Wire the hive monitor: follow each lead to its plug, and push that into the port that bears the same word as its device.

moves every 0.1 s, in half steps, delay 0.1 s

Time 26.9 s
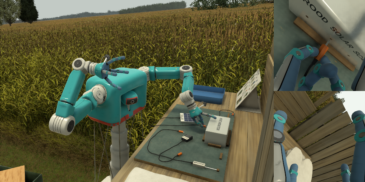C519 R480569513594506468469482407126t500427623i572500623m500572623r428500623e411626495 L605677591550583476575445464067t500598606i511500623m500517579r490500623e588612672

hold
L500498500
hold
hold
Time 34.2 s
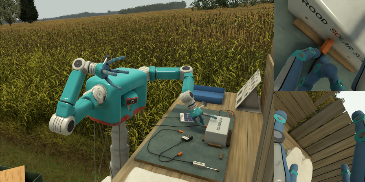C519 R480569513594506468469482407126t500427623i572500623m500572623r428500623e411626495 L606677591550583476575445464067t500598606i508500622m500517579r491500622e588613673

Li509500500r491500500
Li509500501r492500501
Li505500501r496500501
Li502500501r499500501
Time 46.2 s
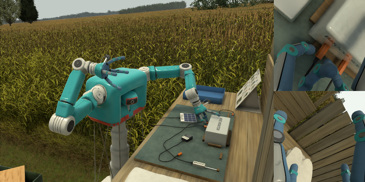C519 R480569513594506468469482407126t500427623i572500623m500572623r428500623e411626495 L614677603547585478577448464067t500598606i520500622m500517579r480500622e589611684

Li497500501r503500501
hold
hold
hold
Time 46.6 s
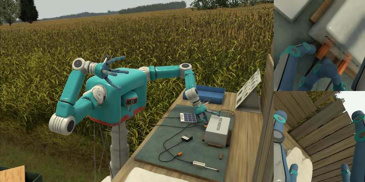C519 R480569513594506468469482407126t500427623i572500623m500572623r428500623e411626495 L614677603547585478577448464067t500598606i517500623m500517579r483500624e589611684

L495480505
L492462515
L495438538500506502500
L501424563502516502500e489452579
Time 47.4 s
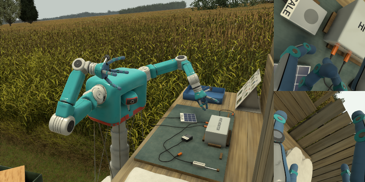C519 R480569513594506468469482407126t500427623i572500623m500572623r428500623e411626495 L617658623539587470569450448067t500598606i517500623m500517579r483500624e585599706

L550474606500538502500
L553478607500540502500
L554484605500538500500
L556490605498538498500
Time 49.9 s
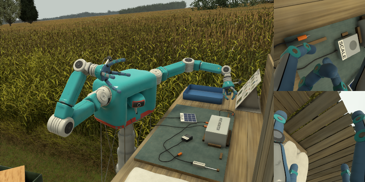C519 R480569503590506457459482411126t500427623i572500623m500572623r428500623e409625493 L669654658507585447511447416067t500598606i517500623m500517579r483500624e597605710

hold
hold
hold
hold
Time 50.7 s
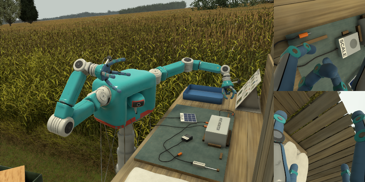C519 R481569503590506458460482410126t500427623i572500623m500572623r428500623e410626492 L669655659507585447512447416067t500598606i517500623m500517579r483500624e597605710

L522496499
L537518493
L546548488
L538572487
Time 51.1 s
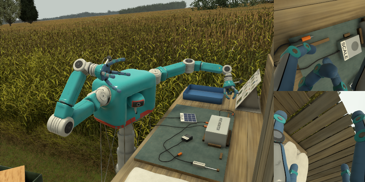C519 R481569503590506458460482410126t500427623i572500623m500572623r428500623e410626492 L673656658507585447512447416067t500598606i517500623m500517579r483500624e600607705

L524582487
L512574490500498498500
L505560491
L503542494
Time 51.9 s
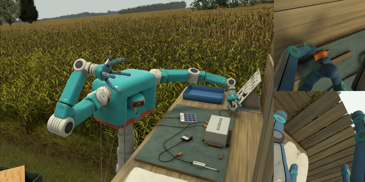C519 R481569503591506458460482410126t500427623i572500623m500572623r428500623e410626492 L680680654508585447512447416067t500598606i517500623m500517579r483500624e605622693

hold
hold
hold
L500496500
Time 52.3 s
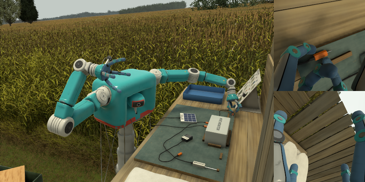C519 R481569503590506458460482410126t500427623i572500623m500572623r428500623e410626492 L680680654508585447512447416067t500598606i517500623m500517579r483500624e605622693

hold
hold
hold
L494504499500506500500
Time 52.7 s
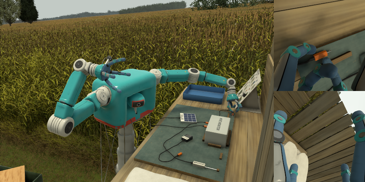C519 R481569503591506458460482410126t500427623i572500623m500572623r428500623e410626492 L680680654508585447512447416067t500598606i517500623m500517579r483500624e605622692

L490510499500510500500
L490512499498510500500
L490512501498510500500
L492512501
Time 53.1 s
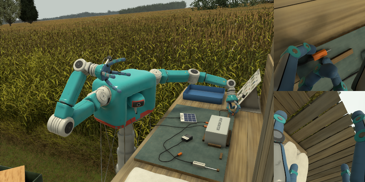C519 R481569503591506458460482410126t500427623i572500623m500572623r428500623e410626492 L678682654504584446506446416067t500598606i517500623m500517579r483500624e606624691

L496512501
L498508500
L500504500
hold
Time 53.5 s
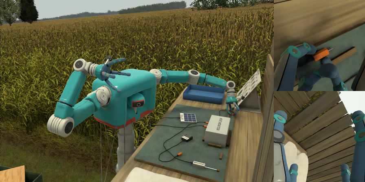C519 R481569503591506458460482410126t500427623i572500623m500572623r428500623e410626492 L678685654503584446505446416067t500598606i517500623m500517579r483500624e605625691

hold
Lr501500499
hold
Li493500500
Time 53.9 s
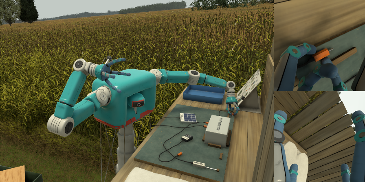C519 R481569503591506458460482410126t500427623i572500623m500572623r428500623e410626492 L678685654503584446505446416067t500598606i517500623m500517579r484500623e606626691

Lr506500500
hold
hold
Li495500498r509500499
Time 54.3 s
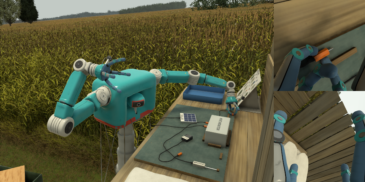C519 R481569503591506458460482410126t500427623i572500623m500572623r428500623e410626492 L678685654503584446505446416067t500598606i513500624m500517579r486500624e606626691

Li492500497r511500499
Li490500496r511500498
Li489500495r514500495
Li488500493r513500493
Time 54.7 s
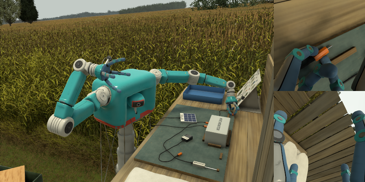C519 R481569503591506458460482410126t500427623i572500623m500572623r428500623e410626492 L678684654503584446505446416067t500598606i512500624m500517579r488500626e606626691

Lr509500495
hold
hold
hold
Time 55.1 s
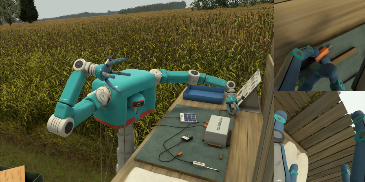C519 R481569503591506458460482410126t500427623i572500623m500572623r428500623e410626492 L678685654503584446505446416067t500598606i510500623m500517579r487500626e606626691

L498504500
L498510500
hold
Li500500501r504500497
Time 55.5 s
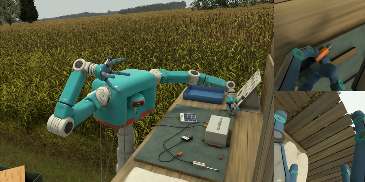C519 R481569503591506458460482410126t500427623i572500623m500572623r428500623e410626492 L678685654504584446505446416067t500598606i510500623m500517579r487500626e606626691

Lr503500497
Li500500501r503500497
L500508502i490500497r509500496
Li483500490r519500489
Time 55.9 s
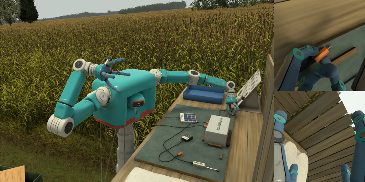C519 R481569503591506458460482410126t500427623i572500623m500572623r428500623e410626492 L678685654504584446505446416067t500598606i512500624m500517579r487500624e606626691

hold
hold
Li485500491r517500490
hold
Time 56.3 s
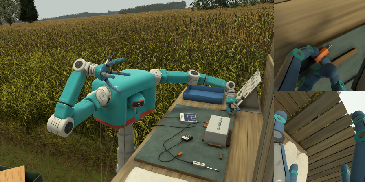C519 R481569503591506458460482410126t500427623i572500623m500572623r428500623e410626492 L678685654504584446505446416067t500598606i511500623m500517579r488500623e606626690

hold
hold
hold
Li485499492r516500491
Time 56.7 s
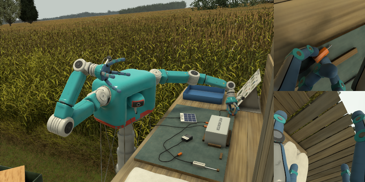C519 R481569503590506458460482410126t500427623i572500623m500572623r428500623e410626492 L678685654504584446505446416067t500598606i511500623m500517579r488500623e606626690

hold
hold
L498496502
L492484501
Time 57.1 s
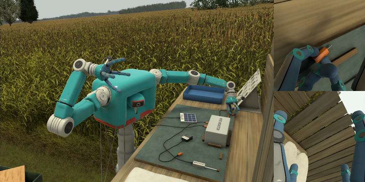C519 R481569503590506458460482410126t500427623i572500623m500572623r428500623e410626492 L678685654503584446505446416067t500598606i511500623m500517579r488500623e606626691

L480466495
L465450491500498500500
L447450486500492500500
L438458481500484500500
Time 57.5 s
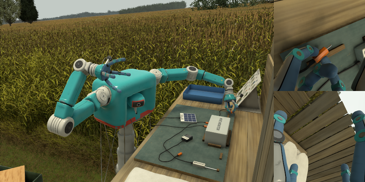C519 R481569503590506458460482410126t500427623i572500623m500572623r428500623e410626492 L673678652504584447506447416067t500598606i511500623m500517579r488500623e603620699

L427462475502480500500
L412464465502476500500
L401466458500472500500
L398472453498470502500
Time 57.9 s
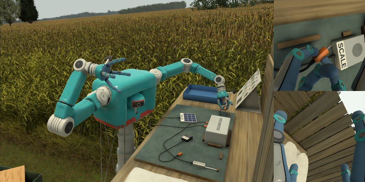C519 R481569503590506458460482410126t500427623i572500623m500572623r428500623e410626492 L654670645515585450522447418067t500598606i511500623m500517579r488500623e593605716

L398478451500468502500
L400482447500468502500
L401484443500466502500
L404488440502466502500e510488483
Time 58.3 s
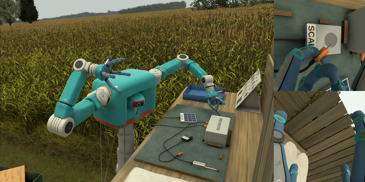C519 R481569503590506458460482410126t500427623i572500623m500572623r428500623e410626492 L633666633527585454541447426067t500598606i511500623m500517579r488500623e589600720

L408490436502464502500e527498464
L413492433502462500500e542510443
L417496432500462500500e552516421
L421498428500460500500e557516395
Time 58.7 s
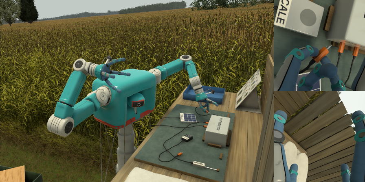C519 R481569503590506458460482410126t500427623i572500623m500572623r428500623e410625492 L616665621536585462557448437067t500598606i511500623m500517579r488500623e594600713

L426502423500460500500
L431506417500458500500
L437510414500458500500
L448516412500458500500e513526338
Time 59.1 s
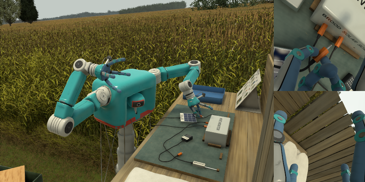C519 R481569503590506458460482410126t500427623i572500623m500572623r428500623e410626492 L601666604545585474574448457067t500598606i511500623m500517579r488500623e606605686

L460522413500460500500e495526350
L475526422500464500500
L489530436500472500500
L503530454500484500500
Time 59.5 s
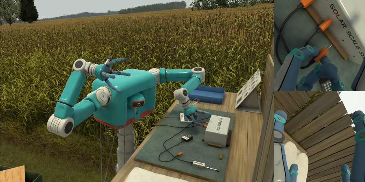C519 R481569503590506458460482410126t500427623i572500623m500572623r428500623e410625492 L594672586551585488583448479067t500598606i511500623m500517579r488500623e606611654

L508524469
L510516483
L507508493
L503502496500500500500
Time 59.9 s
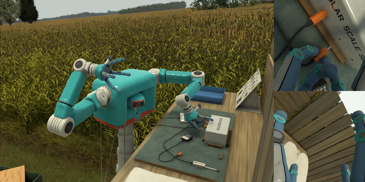C519 R481569503590506458460482410126t500427623i572500623m500572623r428500623e410626492 L596677580551585490584448483067t500598606i511500624m500517579r489500623e604616646

hold
hold
hold
hold
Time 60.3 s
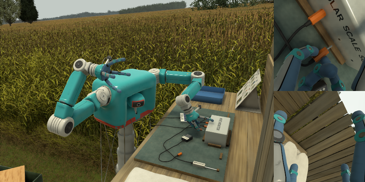C519 R481569503590506458460482410126t500427623i572500623m500572623r428500623e410626492 L596677580551586491584448483067t500598606i511500624m500517579r489500623e604616646

hold
L505496497500496502500
L511496493502494502500
L513496492501494504500
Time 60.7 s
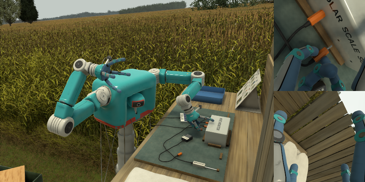C519 R481569503590506458460482410126t500427623i572500623m500572623r428500623e410626492 L598677579550586492585449484067t500598606i511500624m500517579r489500623e604616646

L513494492501494504500
L509496495
L505496495500498500500
L507498497
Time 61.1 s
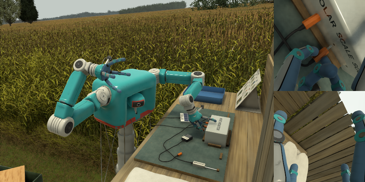C519 R481569503590506458460482410126t500427623i572500623m500572623r428500623e410626492 L600677578549587494586451486067t500598606i511500624m500517579r489500623e604616645

L507498497
hold
L500496500
hold
